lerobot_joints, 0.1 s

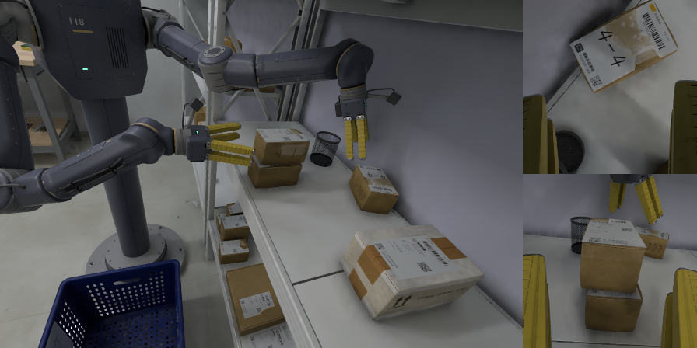R joints 40 15 -43 105 -137 39 -19, 652 110 1106, 49 87 -4, 87 -49 0, 110. L joints 84 -14 63 52 88 98 -46, 868 350 1115, 42 13 -90, 29 -96 0, 110. Camera 1019 -312 1395, -48 67 -56, 74 66 15
{"right_j1.pos": 40.5, "right_j2.pos": 15.4, "right_j3.pos": -42.9, "right_j4.pos": 104.7, "right_j5.pos": -136.5, "right_j6.pos": 38.6, "right_j7.pos": -18.6, "right_grip.pos": 100, "left_j1.pos": 84.2, "left_j2.pos": -14.1, "left_j3.pos": 63.3, "left_j4.pos": 52.4, "left_j5.pos": 88.2, "left_j6.pos": 97.7, "left_j7.pos": -46.2, "left_grip.pos": 100}

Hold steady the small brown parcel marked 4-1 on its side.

{"right_j1.pos": 40.5, "right_j2.pos": 15.4, "right_j3.pos": -42.9, "right_j4.pos": 104.7, "right_j5.pos": -136.6, "right_j6.pos": 38.7, "right_j7.pos": -18.6, "right_grip.pos": 100, "left_j1.pos": 84.2, "left_j2.pos": -14.2, "left_j3.pos": 63.3, "left_j4.pos": 52.6, "left_j5.pos": 88.3, "left_j6.pos": 97.7, "left_j7.pos": -46.1, "left_grip.pos": 100}
